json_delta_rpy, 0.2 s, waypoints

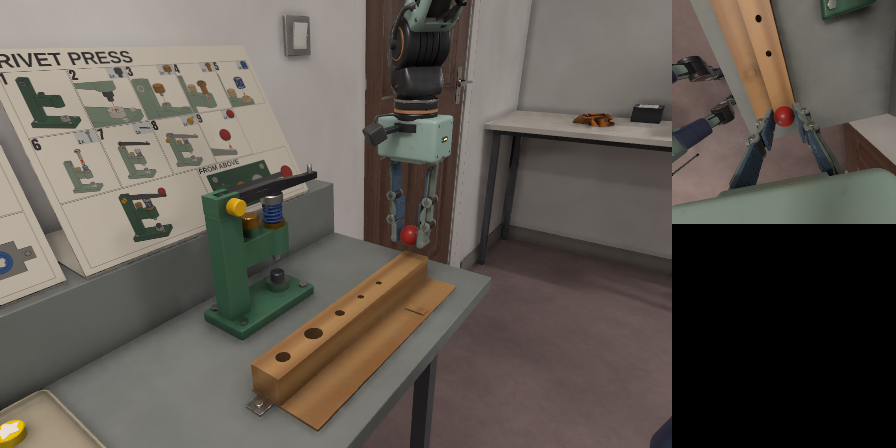R 487 -66 94, -1 0 -100, 100 -6 -1, 32. Base. Camera 222 540 375, 52 -77 -38, -83 -55 -1

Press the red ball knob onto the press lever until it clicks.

{"arm": {"position": {"x": 7.7, "y": 2.8, "z": 48.1}, "rotation": {"roll": 0.0, "pitch": 0.2, "yaw": 0.1}, "grip": 0.15}}
